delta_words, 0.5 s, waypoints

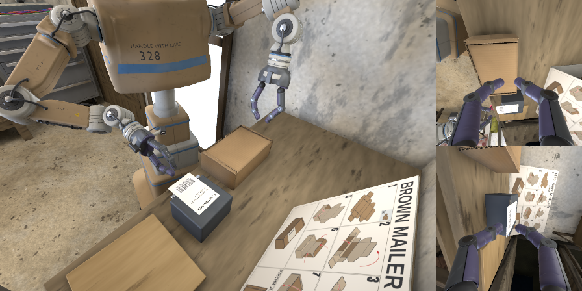R -103 427 388, 75 26 -60, 20 -97 -16, 21, tips 0 -19 146, 0 18 146. L 160 334 534, -10 97 -23, 76 -7 -65, 18, tips 0 18 146, 0 -17 147. Base. Camera 1357, 4 65 76, 100 -7 0

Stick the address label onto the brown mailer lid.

R right 30 down 12 near 30 cw 1 close 6t500503501i500498501 L right 0 open 1t500501500i500500500 B500500500
